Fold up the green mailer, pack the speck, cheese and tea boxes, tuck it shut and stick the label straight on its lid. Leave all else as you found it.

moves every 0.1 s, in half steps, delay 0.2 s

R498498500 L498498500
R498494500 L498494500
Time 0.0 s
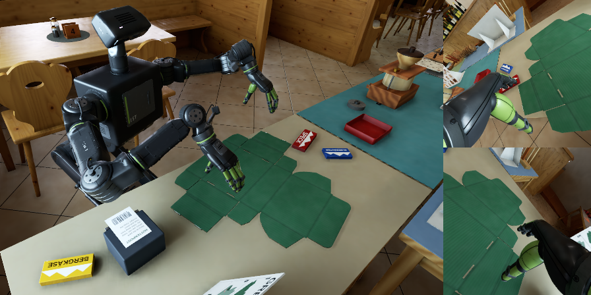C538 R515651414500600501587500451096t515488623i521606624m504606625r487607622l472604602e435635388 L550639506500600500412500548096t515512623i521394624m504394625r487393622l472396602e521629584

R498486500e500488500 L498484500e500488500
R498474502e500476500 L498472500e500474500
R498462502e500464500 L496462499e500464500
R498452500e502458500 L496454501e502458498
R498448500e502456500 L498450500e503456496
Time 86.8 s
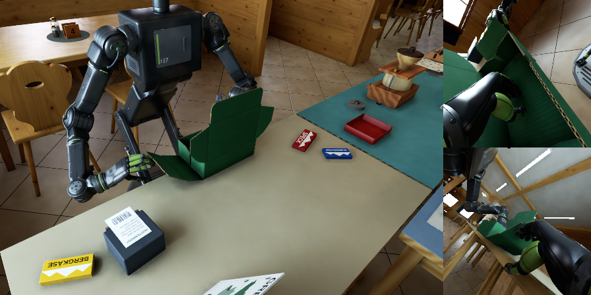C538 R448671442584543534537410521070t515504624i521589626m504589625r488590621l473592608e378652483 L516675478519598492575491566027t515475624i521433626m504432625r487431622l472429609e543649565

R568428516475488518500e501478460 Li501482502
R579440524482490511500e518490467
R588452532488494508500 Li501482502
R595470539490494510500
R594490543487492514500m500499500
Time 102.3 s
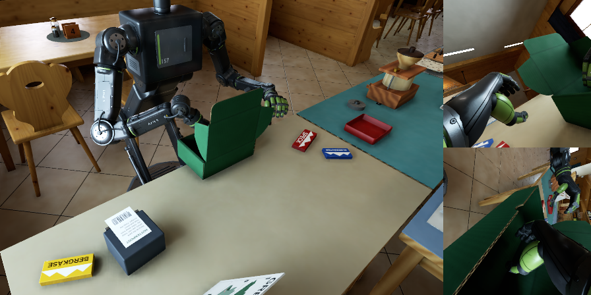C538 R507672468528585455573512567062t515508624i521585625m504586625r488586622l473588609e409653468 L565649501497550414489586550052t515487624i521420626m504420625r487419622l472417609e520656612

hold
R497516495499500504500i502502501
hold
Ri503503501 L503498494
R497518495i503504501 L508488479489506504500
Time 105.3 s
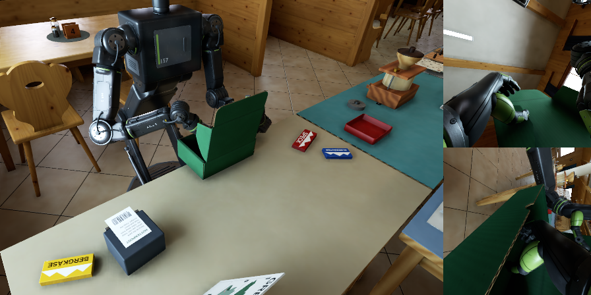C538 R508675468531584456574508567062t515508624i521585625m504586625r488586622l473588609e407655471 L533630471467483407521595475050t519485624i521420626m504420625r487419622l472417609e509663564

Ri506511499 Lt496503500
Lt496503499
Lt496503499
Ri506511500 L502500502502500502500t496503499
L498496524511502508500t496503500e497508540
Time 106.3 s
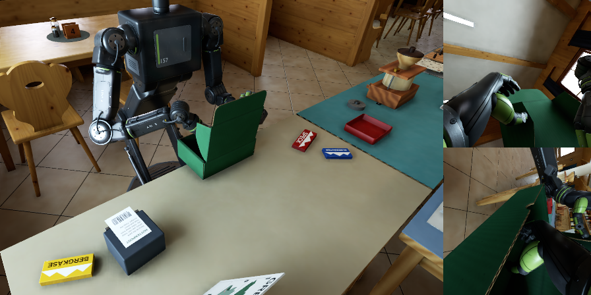C538 R508675468531584455574508567062t515508624i521585625m504586625r488586622l473588609e407655471 L533629481467492406508599489053t513488624i521420626m504420625r487419622l472417609e508665576

L549512535521504522500t501499500
Ri506512500 L552514525519504520500t502499500
L536510514514502513500t502499500
hold
hold
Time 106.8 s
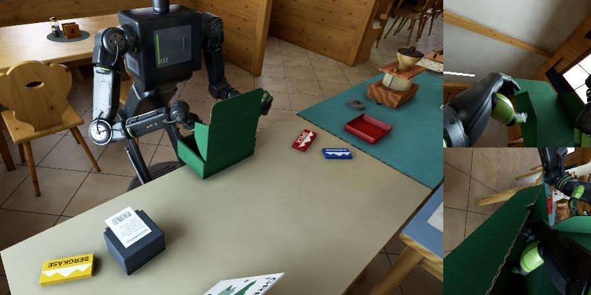C538 R508675469531584455574508567062t515508624i521585625m504586625r488586622l473588609e407655471 L543632491464504407489599509053t514488624i521420626m504420625r487419622l472417609e511664590

hold
hold
R504500501492496509500
R512478500486490510500
R526478501481482505500
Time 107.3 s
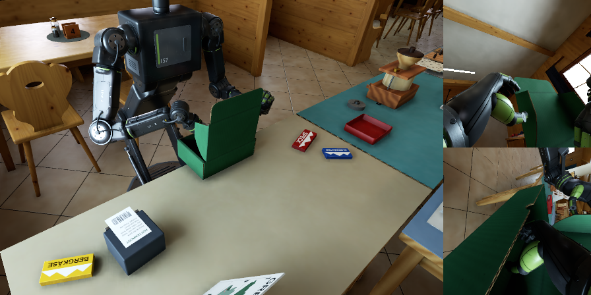C538 R507674468531584455574509567062t515508624i521586626m504586625r488586622l473588609e407655471 L543632491464505407488599510052t515487624i521420626m504420625r487419622l472417609e512664591

R535488496475476502500i498496500
R541498487475478502500i495490500
R543498475480482500500i495490500
R544498459488488500500
R543498442
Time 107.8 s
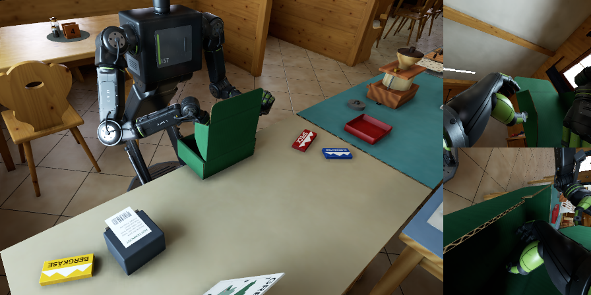C538 R517671466536576446561525575064t515508624i523589625m504586625r488586622l473588609e417652466 L544633491464505407488599510052t515487624i521420626m504420625r487419622l472417609e512664591

R539498426
R539498417500498498500
R538498413e534474480
R534498412500498500500e538474482
R532498412
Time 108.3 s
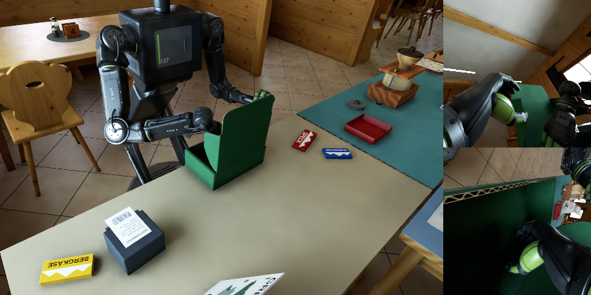C538 R527671450539574445557528577062t515508624i521586625m504586625r488586622l473588609e426645459 L544633491464505407488599510052t515487624i521420626m504420625r487419622l472417609e512664591

R532496412
R530496420
R529498428
R525498439
R518492452
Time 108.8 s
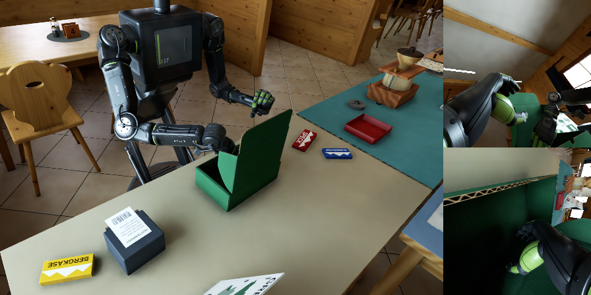C538 R538671424539574445557527578062t515508624i521586625m504586625r488586622l473588609e437637454 L544633490464505407488599510052t515487624i521420626m504420625r487419622l472417609e512664591

R497472485
R479456515
R478468519
hold
R498498502
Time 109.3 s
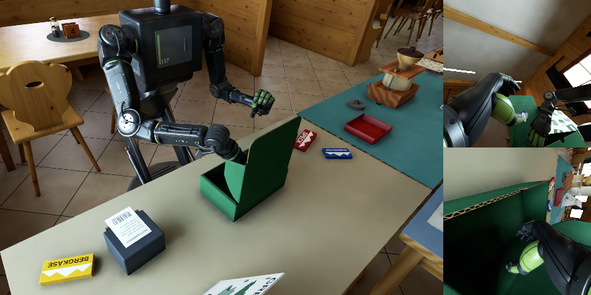C538 R538666419539574445557527578062t515508624i521586625m504586625r488586622l473588609e441631452 L544633491464505407488599510052t515487624i521420626m504420625r487419622l472417609e512664591

hold
hold
hold
R496496501 L496496501
R495494503 L495496503
L495496503
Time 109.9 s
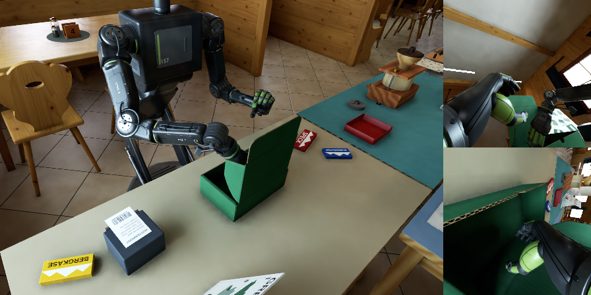C538 R538665419539574445557527578062t515508624i521586625m504586625r488586622l473588609e440632452 L544633491464505407488599510052t515487624i521420626m504420625r487419622l472417609e512664591

hold
hold
R498456502 L514504500514494492500t500502500i500498500m500497500r500498500l500498500
R491414503t500494500i500505500m500506500r500506500l500505498 L533510500527490486500t500514500i500486500m500485500r500486500l501491499
R472406511502506498500t500486500i500513500m500514500r500513500l499511496 L538512501531488485500t500518500i500481500m500481500r500483500l501487497
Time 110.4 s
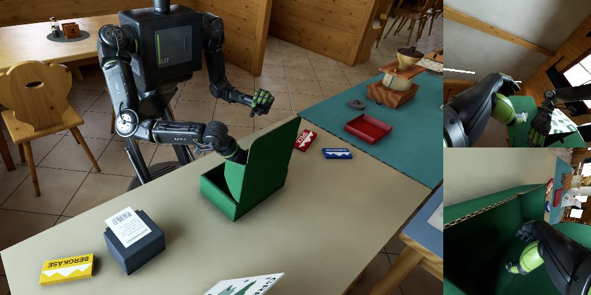C538 R538665419539574445557528578062t515508624i521586625m504586625r488586622l473588609e439632452 L544632491464505407488599510052t515487624i521420626m504420625r487419622l472417609e512664592

R450426520507516497500 L537512498531488485500r500486500
R433448513511524494500r500508500 L537512496531488483500r500493500
R426466503513528494500l500502499 L535510496531488483500
R427478499515532495500 L535512498533486484500
R431482500513532494500 L535512498533486484500
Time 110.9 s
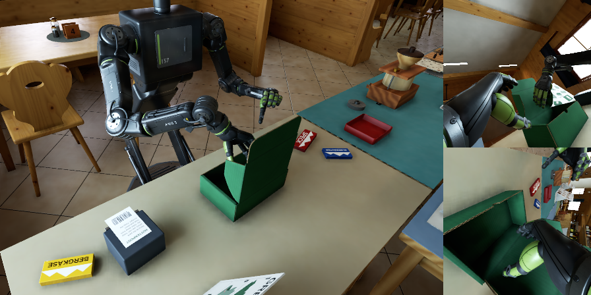C538 R528645422536575444565523572089t515495624i521599625m504599625r488599622l472599605e431629447 L554637490476535409499593536089t515505624i521401626m504401625r487401622l473404606e525658601

R433486498514532492500 L535512496531488483500
R434488496514532492500 L533512496531488485500
R432490496513532494500 L533512496531488485500
R432492496513532494500 L535512496531488483500
R434492495513532494500 L535514496531488483500
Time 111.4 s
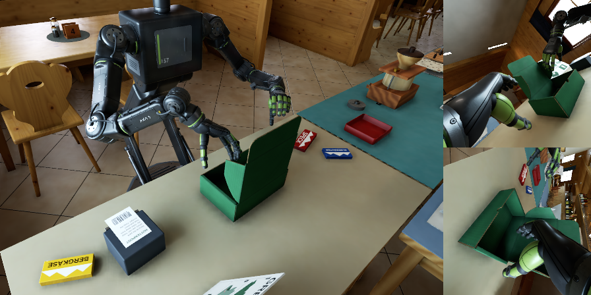C538 R511641422525580445583511554090t515494624i521599625m504599625r487600622l472599605e415634447 L564642489492561421506579560090t515505624i521400626m504400625r487401622l473404606e544644609

R434492495513532494500 L535514496531488483500
R434494495513532494500e452512518 L536514494531488485500
R432496494514532492500e452512520 L536512494531488485500
R432496494514530492500 L523508498520492491500
R432496494513530494500 L506500501507496497500
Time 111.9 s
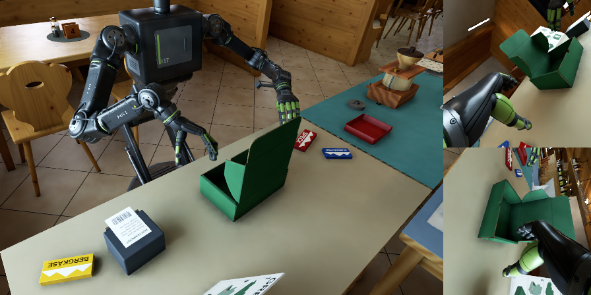C538 R492639420514585450596500527090t515494624i521599625m504599625r487600622l472599605e401637451 L575647489510581442508557582090t515505624i521400626m504400625r487400622l473404606e557631608

R430496494513532494500 L498498502
R434496495513530494500 L498498502
R460498497509518497500
hold
hold
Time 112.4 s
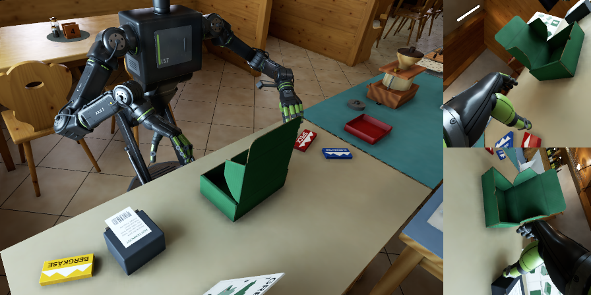C538 R472639419506591459599491495090t515494624i521599625m504599625r487600622l472599605e386637456 L579649489517586453506547588090t515505624i521400626m504400625r487400622l473404606e558631605

R500498502
B501500500
B508496500
B521491500
B534485499
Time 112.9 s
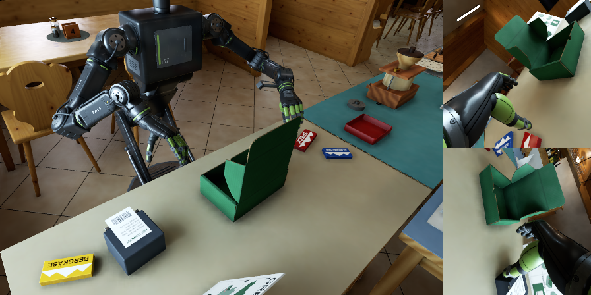C538 R471639419505591460599491492090t515494624i521599625m504599625r487600622l472599605e385637457 L579649489517586453506547588090t515505624i521400626m504400625r487400622l473404606e559631605

B544481499
B548479499
B545480499
B537484499
B524489499
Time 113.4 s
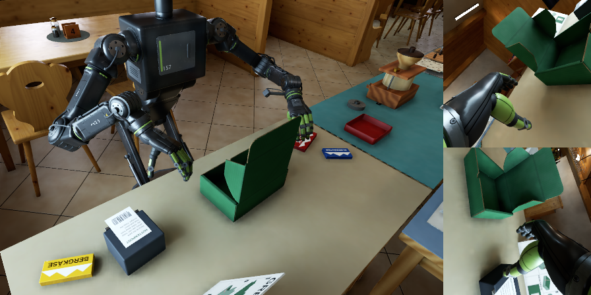C538 R476639399505591460599491492090t515494624i521599625m504599625r487600622l472599605e390637437 L585649468517587453506547588090t515505624i521400626m504400625r487400622l473404606e564631585

B510495499
R498492512498502500500
R499494508
hold
hold
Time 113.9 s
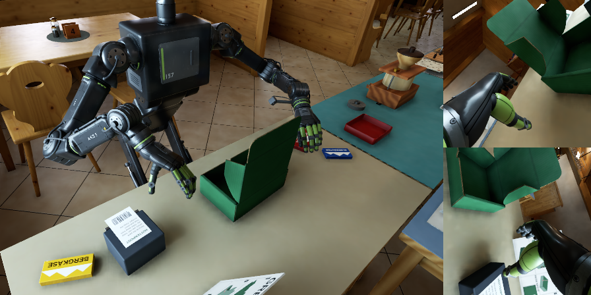C538 R478639387505591460599491491090t515494624i521599625m504599625r487600622l472599605e393637426 L587648456517586453507547588090t515505624i521400626m504400625r487400622l473404606e568630574

hold
hold
hold
hold
hold
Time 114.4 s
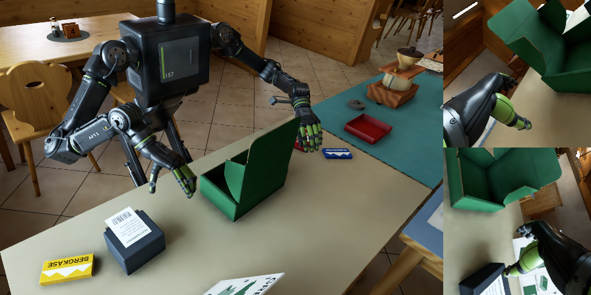C538 R479639387505591460599491491090t515494624i521599625m504599625r487600622l472599605e393637426 L588649456517587453507547588090t515505624i521400626m504400625r487400622l473404606e568631573

R466498474504516499500i500501500 L526500539504486503500
R432500446509530495500 L552500576507470505500
R418498437509536494500t500499500 L557500591507464507500
R419498441509536494500e469496517 L552504588509464508500
R423500442509536495500e479500515 L547506581511464508500
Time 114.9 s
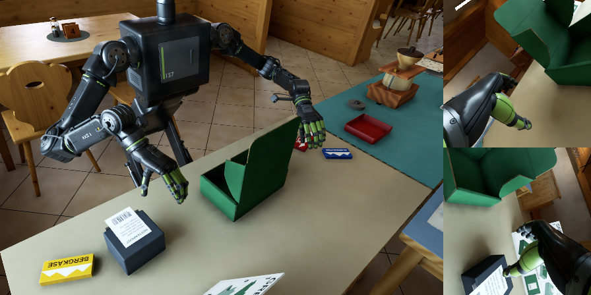C538 R472639381502593462597490480090t515494624i521600625m504599625r487600622l472599605e389636427 L594649465520588457496545589090t515505624i521400626m504400625r487400622l473404606e567628580

R425502444509536495500 L542508574511464508500
R428500447509536495500 L531510564513464508500e477506524
R429500451511536496500 L522514559515464509500
R431502455511536496500 L515516553515464509500
R432504460511536496500 L512518549514466511500
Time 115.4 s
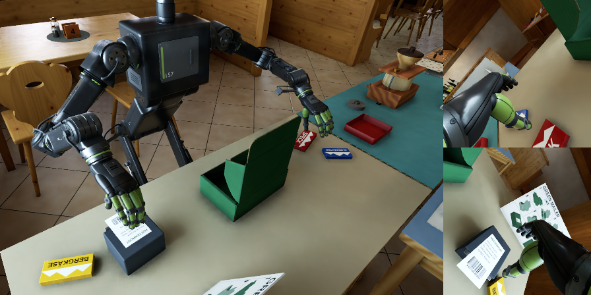C538 R451639366496596471584488448091t515493624i521600625m504599625r487600622l472599605e382635431 L605651486525593473463535586090t515505624i521400626m504400625r487400622l473404606e562623592

R438508463511536494500 L509522544516466513500
R441518465509536494500 L507524542516466515500
R442534472511536496500 L504526537516468515500
R443548476511536496500 L500530535518470515500
R445560478511534494500 L495530528518470515500
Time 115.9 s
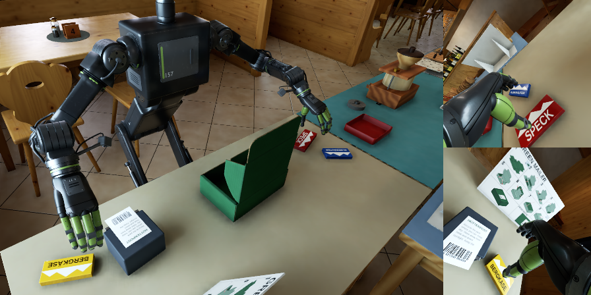C538 R433642355494598484561490421091t515493624i521600625m504599625r487600622l472599605e380635432 L609657500520598493434519573090t515505624i521400626m504400625r487400622l473404606e559627593

R449570481511534494500 L490528523516472515500
R452576485511534494500 L492518513510482510500
R457576492509532495500
R474546497505520497500
R492514501 L500498502
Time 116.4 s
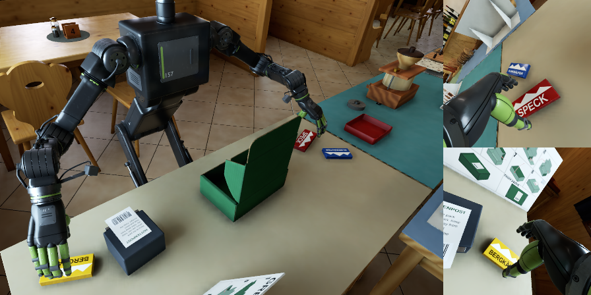C538 R418659350497600497532498405091t515493624i521600625m504599625r487600622l472599605e382640437 L607665507507599509417500555090t515505624i521400626m504400625r487400622l473404606e560630588

hold
hold
hold
hold
L502500500
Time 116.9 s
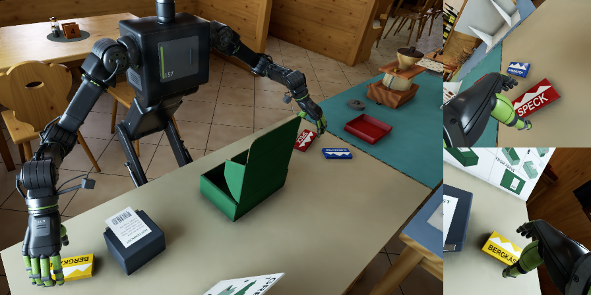C538 R415666350499600499523500403091t515493624i521600625m504599625r487600622l472599605e382642440 L607665507506599510417500555090t515505624i521400626m504400625r487400622l473404606e560630588

R502498500
hold
R500498500
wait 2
L495532493t500495500i500504500m500506500r500504500l499502502
L492562486l499504502
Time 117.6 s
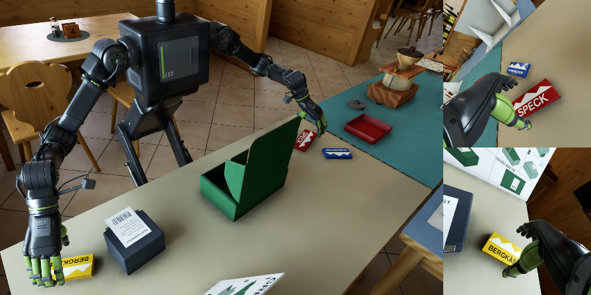C538 R415666350499600499523500403091t515493624i521600625m504599625r487600622l472599605e382642439 L607665507506599510417500555090t515505624i521400626m504400625r487400622l473404606e560630588

L494556491t500495500i500504500
L498532498t500496500i500504500m500504500r500504500l500502501
Li500504500
Lt500496500i500501500m500501500r500504500
Lt500484500i499506500m500504500
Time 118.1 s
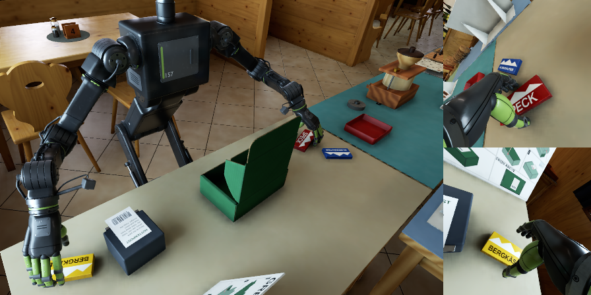C538 R415666349499600499523500403091t515493624i521600625m504599625r487600622l472599605e382642439 L606676505506599510417500555077t515499624i521407626m504407625r487406622l472407608e557635586

L500500500t500490500i500509500m500511500r500509500l500510501
Lt500490500i500511500m500512500r500511500l500511501
Lt500503500i500510500m500510500r500511500l500506500
Lt501487499i500504500m500501500r500503500
Lt502469494i500510499m500503499r500503499l500499500
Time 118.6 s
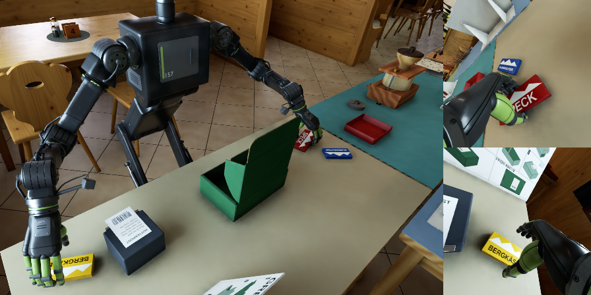C538 R415666349499600499523499403091t515493624i521600625m504599625r487600622l472599605e382642439 L606676505507599510417500555056t515488625i521417626m504417625r487417622l472417609e557635586

Lt504454486i499516497m501506498r500500499
Lt503459487i499519497m501509498r501506499
Lt502459486i500525496m501516497l500504500
Lt501461487
Lt501463488i500525496m500516497
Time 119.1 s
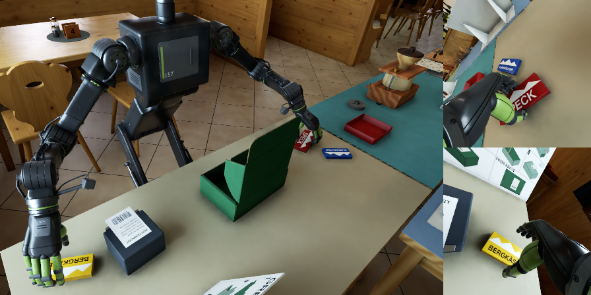C538 R415666349499600499523499403091t515493624i521600625m504599625r487600622l472599605e382642439 L606676505507599510417500555052t517482624i521415625m504415625r487416622l472417609e557635586

Lt500467490i499520497m500513497r500506500
Lt499472493i499517498m500510499r500505500
Lt498477495i500514499m501508499r500504500
L500482502t498481496i500512499
L500454502t498483497i500511500r501503500
L493434495500502500500
L476432486501504504500t500474494i500514498m500510498r501504499
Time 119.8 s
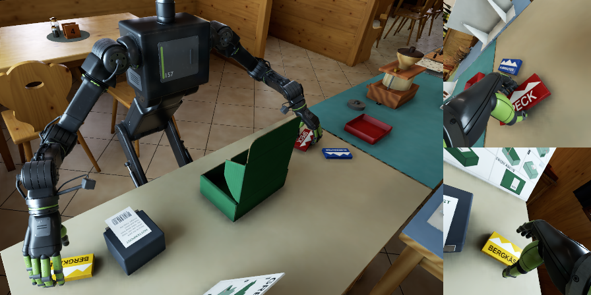C538 R415666349499600499523500403091t515493624i521600625m504599625r487600622l472599605e382642439 L606675505506599510417500555053t516484625i521416625m504416625r487417622l472420609e557635586

L452446471503506509500t501465490i500518497m500511498r500505499
L428464457504510511500t502461488i500520497m500513498r500506499
L416474447502514511500t502462488
L414474444500516510500t502464489m500512498
L414470444495518507500t501467491i499518498
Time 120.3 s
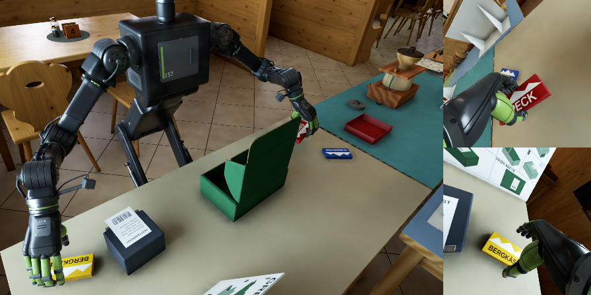C538 R415666349499600499523499403091t515493624i521600625m504599625r487600622l472599605e382642439 L594660498501599512420494560052t515484624i521417625m504417625r487417621l472420609e562633581

L414468444489522504500t500471492i499516498m501511498r500505500
L416468447483524503500t500474494i500514498m501509498r500504500
L418468447481522503500t500478495i500512499
L418470445481522503500t499479496i500511499m500508499
L419472441481520503500t499480496i500510499m500507499r501503500
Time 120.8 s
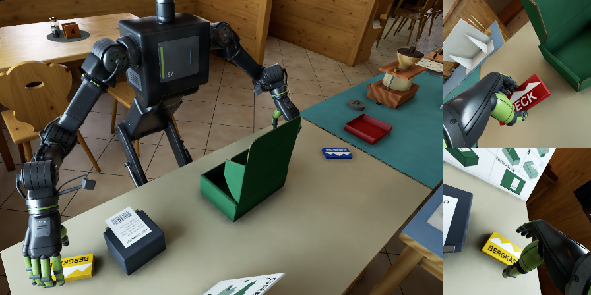C538 R415666349499600499523500403091t515493624i521600625m504599625r487600622l472599605e382642439 L573653484498600505432495573052t515484624i521417625m504417625r487417622l472420609e563639567

L419478439484516501500t500478496i500511499
L420486435490510500500t501474494i500513499m500509498r501504500
L425494428498506500500t501468492i500516498m500510498
L433500419503504496500t502465491i499518498m500511498r500505499
L442506413507502493500t502464490i499519498m501512498
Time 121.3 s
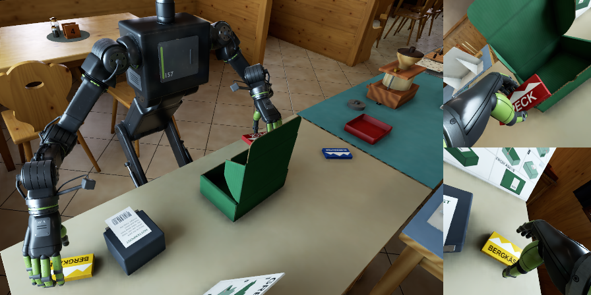C538 R415666349499600499523500403091t515493624i521600625m504599625r487600622l472599605e382642439 L548647464497600491445506583052t515485624i521417625m504417625r488417622l472420609e558646550

L451510408510502490500
L458514403515502486500t502466491i500518498m501511498r500505500e475474390
L462518402517500485500t502468491i500517498e489450390
L475514424514500488500t501470492i500516498m500510498e498448418
L491504468t501472493i500515498r500504500e500472464
